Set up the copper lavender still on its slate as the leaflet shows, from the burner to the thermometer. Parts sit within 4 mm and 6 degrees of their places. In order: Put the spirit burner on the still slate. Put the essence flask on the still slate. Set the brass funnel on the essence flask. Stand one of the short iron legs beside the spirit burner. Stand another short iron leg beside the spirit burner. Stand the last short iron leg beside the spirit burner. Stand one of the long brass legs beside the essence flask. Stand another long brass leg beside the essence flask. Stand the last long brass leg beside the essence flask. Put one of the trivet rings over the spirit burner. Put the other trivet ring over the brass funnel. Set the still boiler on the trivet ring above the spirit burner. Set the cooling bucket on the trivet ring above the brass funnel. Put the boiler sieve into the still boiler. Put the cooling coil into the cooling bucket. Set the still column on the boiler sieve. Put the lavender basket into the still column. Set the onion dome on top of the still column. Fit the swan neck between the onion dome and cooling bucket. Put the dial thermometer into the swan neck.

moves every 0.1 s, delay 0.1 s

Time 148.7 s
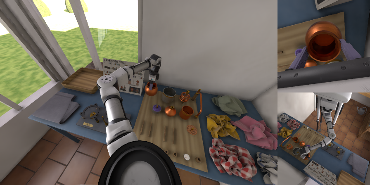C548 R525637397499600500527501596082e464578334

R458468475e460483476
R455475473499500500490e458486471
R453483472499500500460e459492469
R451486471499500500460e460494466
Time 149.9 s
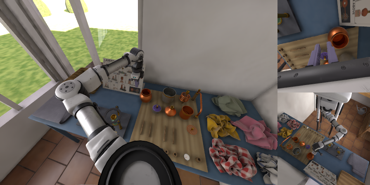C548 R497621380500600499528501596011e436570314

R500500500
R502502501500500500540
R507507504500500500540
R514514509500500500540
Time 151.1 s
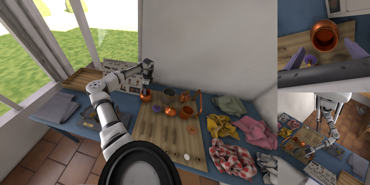C548 R515644392499600498527502596104e453581328

R501507500
hold
hold
R499509500
R499517500501501501500e500504500
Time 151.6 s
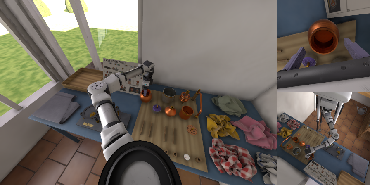C548 R516647392499600499527501596104e453583328

R499521499
R500517500
R500510500
hold
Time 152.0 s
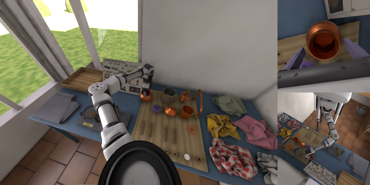C548 R515653392498600500528501596104e453585328

hold
R500500500500500500460
R500500500500500500460
R500500500500500500460
hold
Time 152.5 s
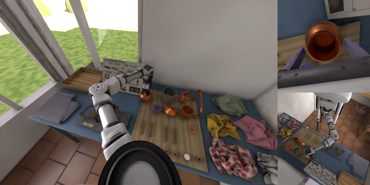C548 R516654392498600500528501596101e453586328

R500500500500500500460
R500500500500500500460
R500500500500500500490
R500500500500500500490
R500500500500500500490
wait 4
R500491500
R498480499
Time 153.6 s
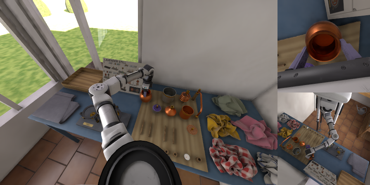C548 R516654392498600500528501596082e454586328

R491467498
R482459495e484477491
R470457492e476477484
R460462488
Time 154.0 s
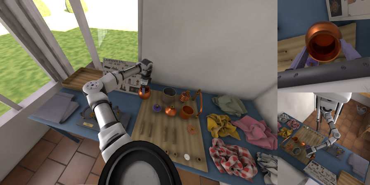C548 R511641391498600500528501596082e450580326

R452469485e468485474
R449475483e467487470
R447479481e467488466
R447482480e469492465
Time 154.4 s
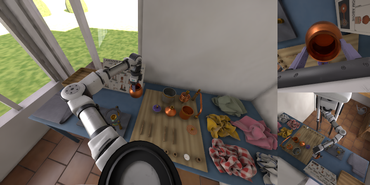C548 R491630384499600500528501596082e437575316

R447485478e470494462
R448487476e473495462
R448489474499499499500e475495460
R448490473e477498459
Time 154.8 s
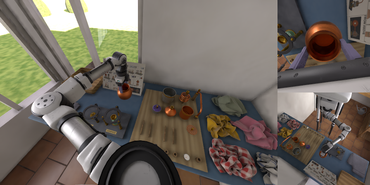C548 R470624375499600500528501596082e425572300

R448491472e480497459
R450491471e482497457
R451491469e484497455
R452491467e487498457
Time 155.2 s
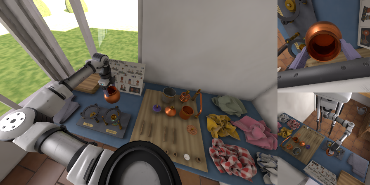C548 R449620363500600499527501596082e416571283

R453492465e489499455
R454493464e492499457
R454494463e494500456
R455495462e496501456
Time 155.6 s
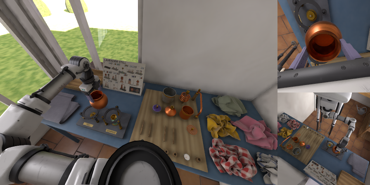C548 R429618349500600499527501596082e411570264

R456498460e498503456
R458501460e500504458
R463506463e502505461
R470510468
